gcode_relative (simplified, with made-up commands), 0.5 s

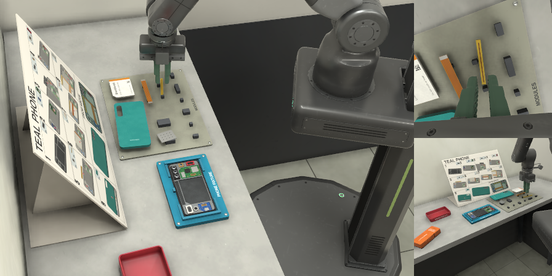R 509 21 46, -1 0 -100, -98 -18 1, 13. Camera 285 1229 1060, 6 -71 -71, -99 -14 6

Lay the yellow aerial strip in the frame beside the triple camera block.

G91 G1 X1.0 Y-3.1 Z-11.4 A0.3 B-0.2 C1.1 S12.5
